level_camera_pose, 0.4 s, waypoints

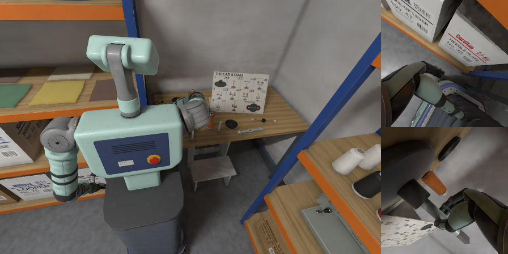R 28 792 1060, 97 1 23, -23 -3 97, 15, tips 11 24 104, 17 50 105, 3 52 105. L -469 1152 567, 87 43 25, 50 -81 -32, 81, tips 13 10 103, 18 -89 104, 3 -89 105. Base. Camera 1657, 4 70 71, 100 -6 0
R507698515597501523477497597015t500500500i500500500m500500500 L383788392587543525550419468081t500500500i500500500m500500500 B500500500

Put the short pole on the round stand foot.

R507698515597502523477497597019t500499500i500503500m500502500
